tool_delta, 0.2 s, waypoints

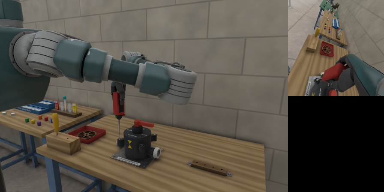R -125 248 902, 0 100 0, -58 0 82, 37, tips 13 19 124, 20 71 125, 4 73 125, -13 65 122, -28 68 109. Base. Camera 538, 0 24 97, 100 1 0

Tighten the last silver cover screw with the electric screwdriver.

R500501506500500500485t500521496i500488497m500492498r501500500l500500500 B500500500
